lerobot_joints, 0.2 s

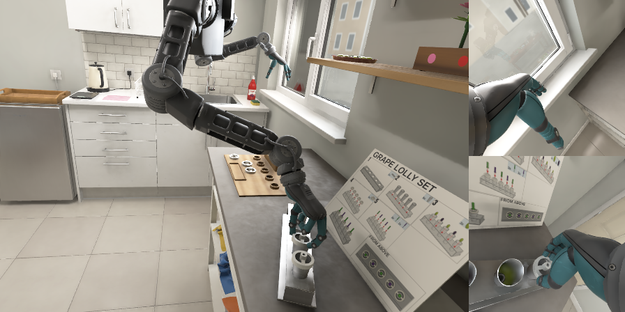R joints -7 48 -8 85 11 -53 55, 448 -571 107, -8 -11 -99, 79 -62 1, 42, tips 15 17 124, 24 73 125, 6 74 125, -10 43 56. L joints -45 39 55 133 64 -74 -3, 323 499 383, 0 0 -100, -100 0 0, 96, tips 15 12 123, 21 -106 124, 4 -106 125, -13 -107 122. Torso joints 635. Base. Camera 334 -1195 553, -12 92 -37, 98 16 8
{"right_j1.pos": -7.3, "right_j2.pos": 47.7, "right_j3.pos": -8.5, "right_j4.pos": 84.9, "right_j5.pos": 10.8, "right_j6.pos": -52.8, "right_j7.pos": 55.0, "right_grip.pos": 44, "right_thumb_x.pos": 14.6, "right_thumb_y.pos": 16.6, "right_thumb_z.pos": 124.4, "right_index_x.pos": 24.3, "right_index_y.pos": 73.2, "right_index_z.pos": 125.1, "right_middle_x.pos": 5.9, "right_middle_y.pos": 74.0, "right_middle_z.pos": 125.3, "right_ring_x.pos": -9.9, "right_ring_y.pos": 42.8, "right_ring_z.pos": 55.7, "left_j1.pos": -44.5, "left_j2.pos": 38.9, "left_j3.pos": 55.3, "left_j4.pos": 132.8, "left_j5.pos": 64.4, "left_j6.pos": -73.8, "left_j7.pos": -2.6, "left_grip.pos": 100, "left_thumb_x.pos": 15.0, "left_thumb_y.pos": 12.0, "left_thumb_z.pos": 123.1, "left_index_x.pos": 21.1, "left_index_y.pos": -105.7, "left_index_z.pos": 124.2, "left_middle_x.pos": 4.0, "left_middle_y.pos": -106.2, "left_middle_z.pos": 125.3, "left_ring_x.pos": -12.5, "left_ring_y.pos": -106.9, "left_ring_z.pos": 121.5, "t1.pos": 634.8, "forward.pos": 0.0, "left.pos": 0.0, "turn_left.pos": 0.0}

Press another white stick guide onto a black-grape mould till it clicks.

{"right_j1.pos": -9.5, "right_j2.pos": 48.2, "right_j3.pos": -6.4, "right_j4.pos": 84.5, "right_j5.pos": 14.4, "right_j6.pos": -48.0, "right_j7.pos": 55.0, "right_grip.pos": 28, "right_thumb_x.pos": 17.9, "right_thumb_y.pos": 52.8, "right_thumb_z.pos": 113.7, "right_index_x.pos": 22.1, "right_index_y.pos": 56.4, "right_index_z.pos": 120.9, "right_middle_x.pos": 5.8, "right_middle_y.pos": 55.8, "right_middle_z.pos": 119.1, "right_ring_x.pos": -9.8, "right_ring_y.pos": 42.9, "right_ring_z.pos": 55.6, "left_j1.pos": -44.5, "left_j2.pos": 38.9, "left_j3.pos": 55.2, "left_j4.pos": 132.8, "left_j5.pos": 64.4, "left_j6.pos": -73.8, "left_j7.pos": -2.6, "left_grip.pos": 100, "left_thumb_x.pos": 15.0, "left_thumb_y.pos": 12.0, "left_thumb_z.pos": 123.1, "left_index_x.pos": 21.1, "left_index_y.pos": -105.6, "left_index_z.pos": 124.2, "left_middle_x.pos": 3.9, "left_middle_y.pos": -106.2, "left_middle_z.pos": 125.3, "left_ring_x.pos": -12.6, "left_ring_y.pos": -106.9, "left_ring_z.pos": 121.5, "t1.pos": 634.8, "forward.pos": 0.0, "left.pos": 0.0, "turn_left.pos": 0.0}
